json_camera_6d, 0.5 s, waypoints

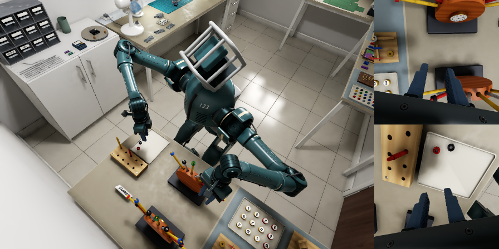R -213 61 1037, 2 69 72, 12 -72 68, 27. L 69 280 784, -33 71 63, -61 -67 43, 30. Base. Camera 1036, 7 -58 -81
{"right": {"position": [-0.213, 0.061, 1.037], "rotation": [-0.993, -0.076, 0.094, 0.120, -0.719, 0.685], "gripper": 0.027}, "left": {"position": [0.069, 0.280, 0.784], "rotation": [-0.719, 0.239, -0.652, -0.610, -0.667, 0.428], "gripper": 0.030}, "base": [0.000, 0.000, 0.000]}

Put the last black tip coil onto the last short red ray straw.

{"right": {"position": [-0.257, 0.067, 1.114], "rotation": [-0.930, -0.334, 0.155, 0.361, -0.745, 0.561], "gripper": 0.027}, "left": {"position": [0.069, 0.280, 0.784], "rotation": [-0.719, 0.240, -0.652, -0.610, -0.667, 0.427], "gripper": 0.030}, "base": [0.000, 0.000, 0.000]}
